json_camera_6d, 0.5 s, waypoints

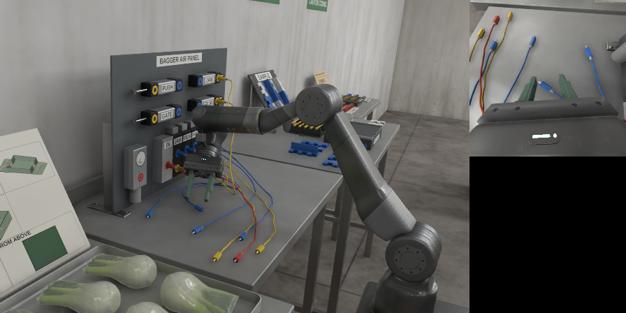R -107 112 1310, -18 87 -46, -98 -11 16, 45. Base. Camera 538, 6 -95 -29
{"arm": {"position": [-0.107, 0.112, 1.310], "rotation": [-0.085, -0.481, -0.873, -0.981, -0.114, 0.158], "gripper": 0.045}, "base": [0.000, 0.000, 0.000]}

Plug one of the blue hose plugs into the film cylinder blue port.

{"arm": {"position": [-0.100, 0.128, 1.315], "rotation": [-0.025, -0.473, -0.880, -0.993, -0.090, 0.077], "gripper": 0.039}, "base": [0.000, 0.000, 0.000]}
